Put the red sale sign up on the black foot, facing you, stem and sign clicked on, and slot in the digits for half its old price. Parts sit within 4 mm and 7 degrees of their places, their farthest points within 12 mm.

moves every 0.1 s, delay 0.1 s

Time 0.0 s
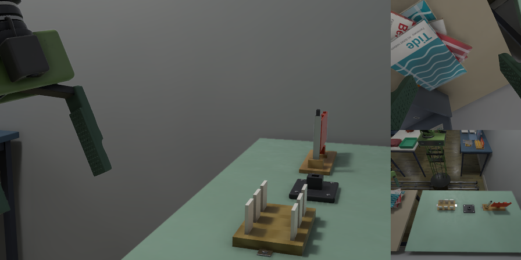C511 R466537365538591481565489576104e418368398

hold
B500503505
B500510519
B500519537
B501527552
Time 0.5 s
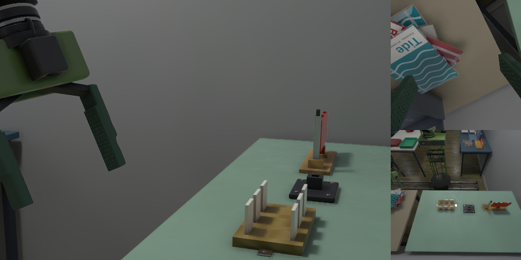C511 R477537384539591484558489580104e424368408

B502531560
B503531561
B505527556
B505521544
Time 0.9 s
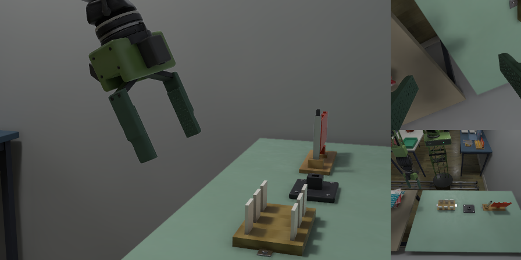C511 R499537430541591491543489589104e442368445

B503513527
hold
hold
R503502504500499500460 B500500500
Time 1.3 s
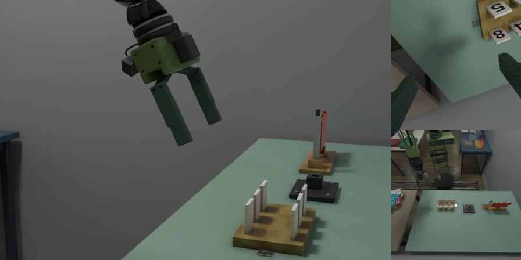C511 R502537438541591492541489591104e446368455

R506502513500499500460
R512504523501500501460
R516507529501502502460
R519509537502506503460
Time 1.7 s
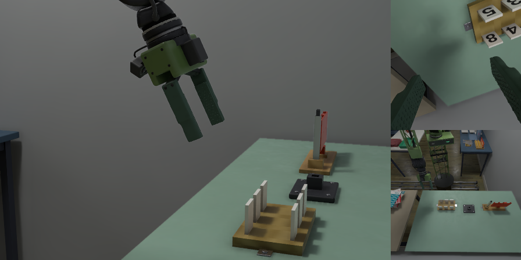C511 R507539447540591493541489590068e451370463

R521510544504510505500
R522511545506514505500
R522511545507516505500
R522511546507516505500
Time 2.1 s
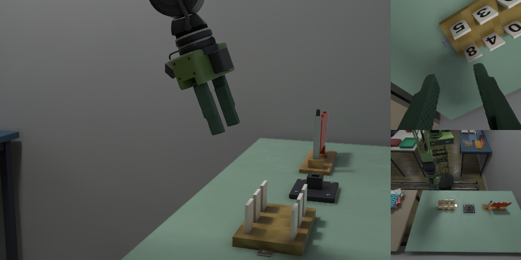C511 R516544467532595494559486579042e459375479

R523510546508516505500
R523510547509516505500
R523511547510517505500
R523510548511517504500
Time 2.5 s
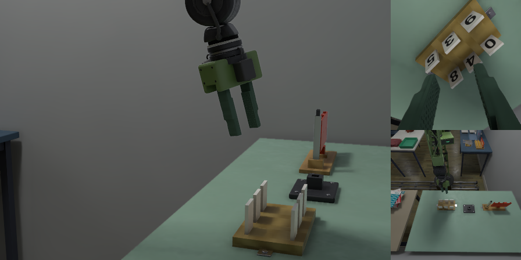C511 R526548487523597499578482560042e465381493

R523510548512517504500
R523510548513517504500
R524509548514517504500
R524509548514517505500
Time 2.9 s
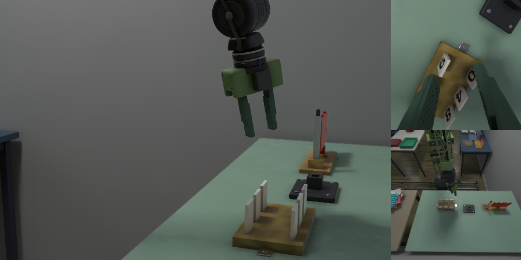C511 R538553511518597514593479529042e471389503

R525509549515516505500
R524509549516516505500
R525509548517516504500
R525509549518516504500
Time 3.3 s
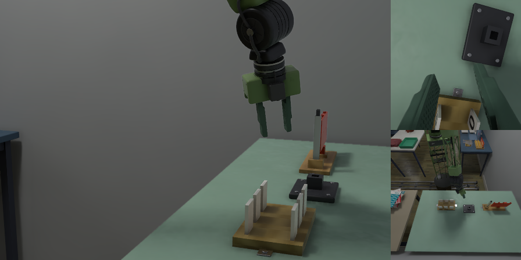C511 R549557533516593533598482500042e476399511

R525508549519515505500
R525507549519515505500
R525507548519514505500
R525507548519513504500
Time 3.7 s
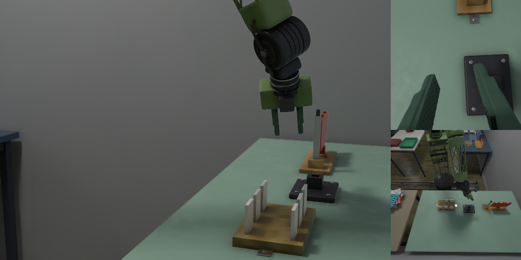C511 R559560552518584552597492478042e481412517

R525508546518511503500
R522507542514507501500
R519506534509504499500
R513504523
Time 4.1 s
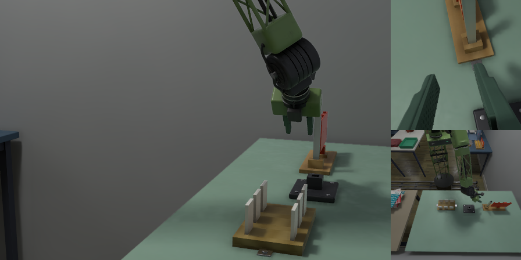C511 R569563571523572565594501466042e485425524

R508503514502500498500
R503502506501499499500
hold
hold
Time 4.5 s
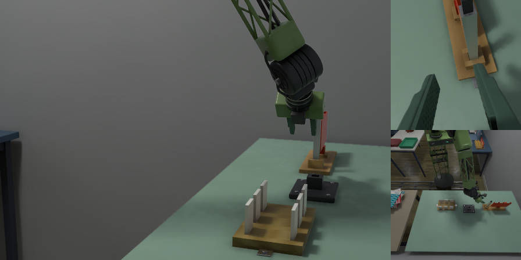C511 R571564575523571567594500466042e485428526

hold
R504502502
R509505505
R514509510
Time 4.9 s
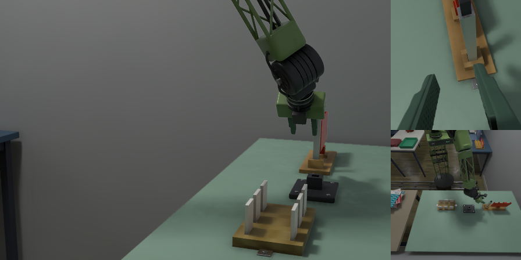C511 R573565576524571567594500466042e486430526

R519511514
R521512518
R519511520
R513509520
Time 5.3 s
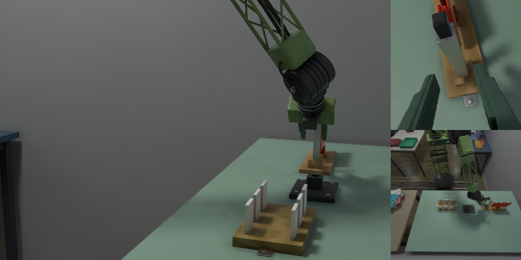C511 R581570583523571567594501467042e487441531

R509505519
R506504515
R504503511500501499460
R502501506500501499460
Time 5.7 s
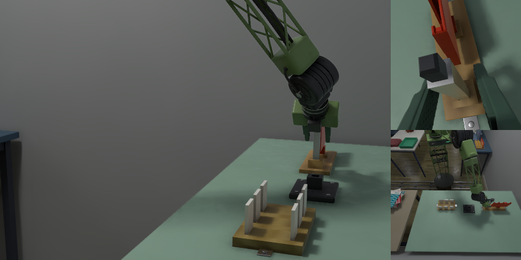C511 R584572590524571566594500466042e488446535

R501500503500500500460
R501500501500500500468
hold
hold
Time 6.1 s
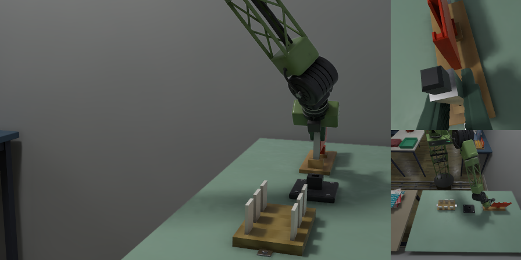C511 R584572591524571566594500466015e488446536

hold
hold
R500495499
R500487499
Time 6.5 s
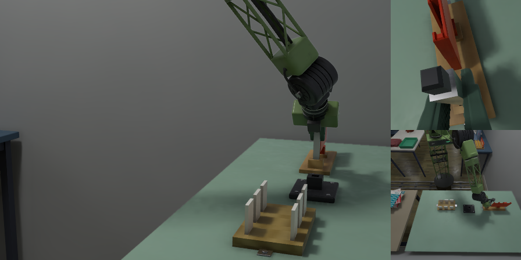C511 R584571591524571566594500466014e488445536

R500476499
R499470496
R495471483
R492476469
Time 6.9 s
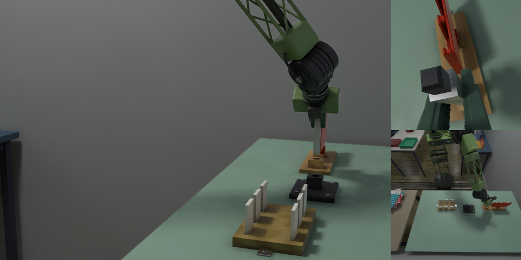C511 R583558585525571566594499466014e486434534

R490486459
R489495453
R488499451
R488500451
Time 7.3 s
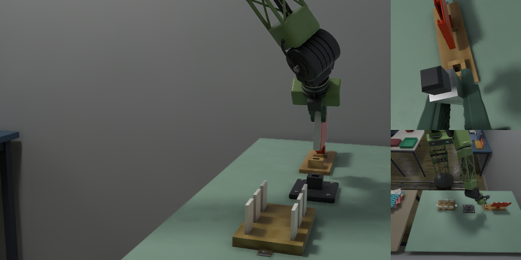C511 R578556565525571566594500466014e485426520

R488501452
R489503453
R490506458
R492510467
